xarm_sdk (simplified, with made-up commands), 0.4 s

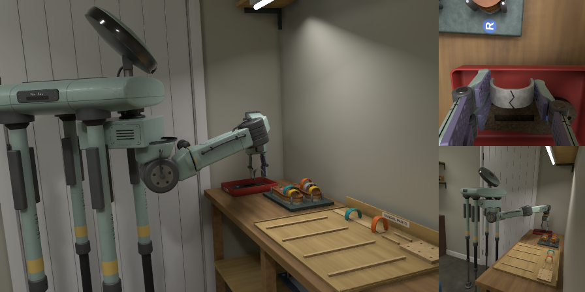R 510 531 887, 5 -11 -99, -87 -49 1, 49. Base. Camera 590 -1091 1259, -15 98 -15, 99 14 -6
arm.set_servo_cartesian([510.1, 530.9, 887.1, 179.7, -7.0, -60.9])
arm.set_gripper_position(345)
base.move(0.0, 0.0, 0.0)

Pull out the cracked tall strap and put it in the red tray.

arm.set_servo_cartesian([502.0, 546.0, 877.0, 180.1, -6.6, -60.9])
arm.set_gripper_position(252)
base.move(0.1, 0.1, 0.0)
